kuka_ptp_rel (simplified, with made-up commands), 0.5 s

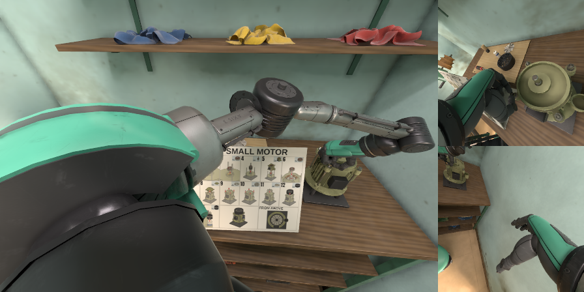R joints 113 105 -59 127 -72 100 -161, 259 -376 481, 0 0 -100, 99 14 0, 96, tips 15 -12 123, 21 106 124, 4 106 125, -13 107 122, -28 104 102. L joints 92 14 -105 56 74 -105 138, 575 182 187, 4 -1 -100, 13 -99 1, 0, tips 17 -35 106, 19 -56 108, 7 -45 63, -10 -43 56, -22 -42 51. Torso joints 417. Base. Head 57 39. Camera 50 72 587, 42 65 -63, 84 -55 -1

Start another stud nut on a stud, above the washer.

R: PTP_REL {A1 -0.04, A2 -0.10, A3 -0.02, A4 -0.11, A5 -0.06, A6 0.00, A7 -0.02}
L: PTP_REL {A1 0.53, A2 -0.73, A3 -2.23, A4 -0.76, A5 1.81, A6 1.33, A7 0.15}
L: GRIP(0.0)
